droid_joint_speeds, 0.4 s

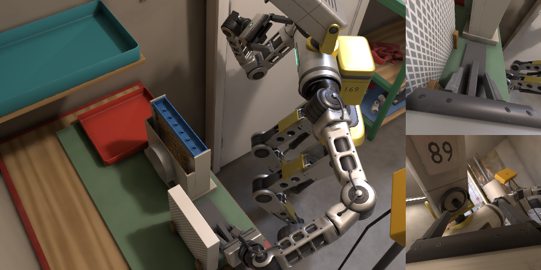R joints 31 -1 -19 129 -50 75 -4, 182 -4 355, -69 63 35, 55 77 -32, 110. L joints 109 106 -124 75 -33 75 -100, 325 527 40, 49 -67 -56, -81 -59 0, 46. Torso joints 319. Base. Camera 362 1078 1197, 3 -62 -78, -100 -5 0

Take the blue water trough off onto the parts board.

[0.00, 0.00, 0.00, 0.00, 0.00, 0.00, 0.00, 0.00, -0.07, 0.08, 0.39, 0.12, -0.17, 0.14, 0.29, 0.58, 0.000, 0.000, 0.000, 0.000]
